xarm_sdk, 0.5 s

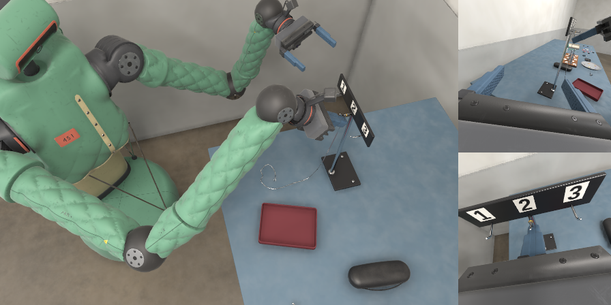R 789 425 288, 45 67 -59, 83 -56 0, 0. L 592 603 250, 98 -14 -11, -15 -98 -14, 110. Camera 993 -119 1056, -39 34 -86, 73 68 -6
right.set_servo_cartesian([789.0, 425.3, 287.8, -180.0, -53.9, 56.1])
right.set_gripper_position(0)
left.set_servo_cartesian([592.5, 603.0, 250.0, -129.2, -79.8, -59.2])
left.set_gripper_position(850)

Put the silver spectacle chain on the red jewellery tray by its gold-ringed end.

right.set_servo_cartesian([780.8, 413.4, 295.0, -180.0, -53.9, 56.1])
right.set_gripper_position(4)
left.set_servo_cartesian([592.2, 603.0, 250.0, -128.8, -79.8, -59.6])
